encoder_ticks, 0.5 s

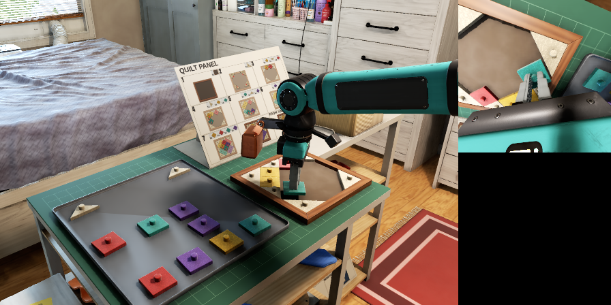R joints -7 1 104 0 75 -27, 658 68 907, 0 0 -100, -56 83 0, 13. Camera 92 699 1411, 71 -54 -45, -61 -79 -1
1973,2062,3232,2046,2898,1737,13

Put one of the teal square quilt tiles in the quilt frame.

1971,2066,3249,2046,2877,1733,10
